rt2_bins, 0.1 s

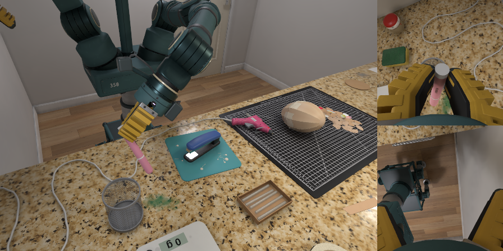R 363 -432 361, 0 0 -100, 0 -100 0, 87. L 684 -215 226, -1 -69 -72, -88 35 -32, 14. Camera 1050 -309 520, -67 43 -61, 51 86 5

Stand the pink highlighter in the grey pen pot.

0 128 128 128 128 128 128 1 131 124 129 119 136 136 225
